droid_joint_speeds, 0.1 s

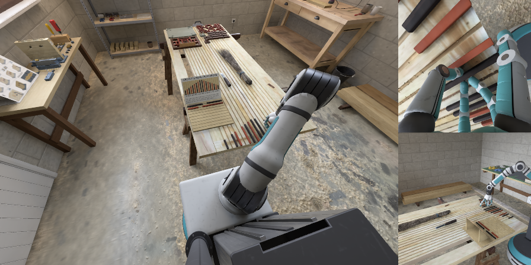R joints 52 46 91 -1 40 -141, 422 -471 766, 2 -3 -100, 1 100 -3, 17, tips 0 -18 147, 93 -31 144, 10 13 145, -10 13 146, -89 -29 145. Torso joints 604. Base. Head -15 56. Camera 10 166 1539, 54 -14 -83, -26 -97 0

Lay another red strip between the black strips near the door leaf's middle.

[0.00, -0.01, 0.01, 0.00, 0.00, 0.00, 0.89, 0.000, 0.000, 0.000, 0.000, 0.000, 0.000, 0.000, 0.000, 0.000, 0.000, 0.000, 0.000, 0.000, 0.000, 0.000, 0.000, 0.000, 0.000, 0.00, 0.00, 0.00]
